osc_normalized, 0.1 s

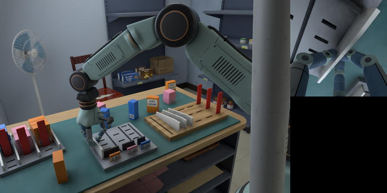R 465 326 910, 0 0 -100, 5 100 0, 0, tips 0 -10 145, 5 5 144, -5 5 145. Base. Camera -195 536 1378, 76 -52 -40, -57 -82 -3

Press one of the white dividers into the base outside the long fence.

[-0.001, 0.000, 0.026, 0.000, 0.000, 0.000, 0.57, 0.000, 0.000, 0.000, 0.000, 0.000, 0.000, 0.000, 0.000, 0.000, 0.000, 0.000, 0.000]
